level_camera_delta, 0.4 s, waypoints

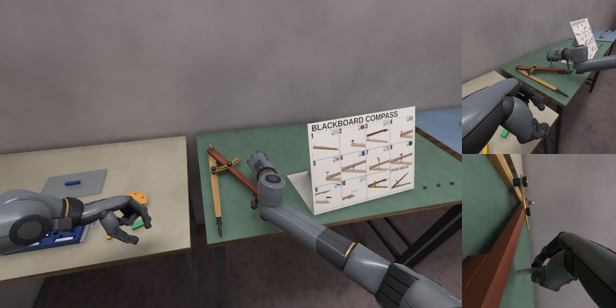R 124 557 607, 44 60 67, -61 -35 71, 0, tips 16 37 124, 24 56 126, 6 44 69, -13 40 61. L -220 468 281, 48 86 -17, -34 0 -94, 12, tips 17 -26 124, 25 -66 125, 6 -44 75, -13 -40 66. Base. Head -10 39. Camera 611, 0 64 77, 100 0 0

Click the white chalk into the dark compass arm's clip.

R500468500500500500500t501508498i499492497m500501496r500501498 L500500500500500500501t500500500i500499500m500500500r500500500 E500500
